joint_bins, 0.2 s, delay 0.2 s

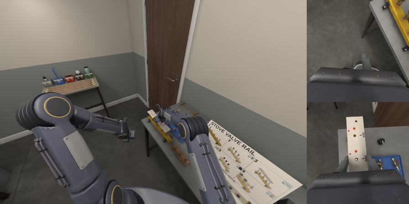R joints -33 76 -16 56 7 29 -26, 655 141 108, 39 32 -86, 73 -67 8, 55. L joints 26 23 15 128 -85 25 77, 415 297 132, 35 10 -93, 26 -97 0, 24. Torso joints 572. Base. Head 15 39. Camera 57 24 798, 75 20 -63, 26 -97 0

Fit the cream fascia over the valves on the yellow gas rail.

128 129 128 129 128 126 128 106 128 128 128 128 128 128 128 55 128 128 128 128 128 128
